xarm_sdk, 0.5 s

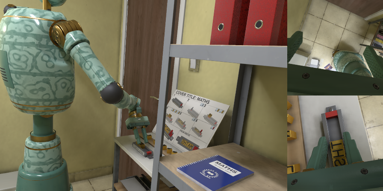R 330 -425 50, -13 -63 -76, -98 21 0, 29. L 332 391 465, 43 -3 -90, -3 -100 2, 110. Base. Camera -382 -1201 481, 66 73 -19, 75 -66 7
right.set_servo_cartesian([330.1, -424.7, 50.2, 180.0, -40.1, -101.9])
right.set_gripper_position(226)
left.set_servo_cartesian([332.4, 390.8, 465.5, 178.7, -25.8, -1.4])
left.set_gripper_position(850)
base.move(0.0, 0.0, 0.0)

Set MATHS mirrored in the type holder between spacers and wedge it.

right.set_servo_cartesian([367.8, -460.9, 110.7, 179.9, -30.2, -115.8])
right.set_gripper_position(264)
left.set_servo_cartesian([332.1, 390.7, 465.5, 178.7, -25.8, -1.4])
base.move(0.1, 0.0, 0.0)
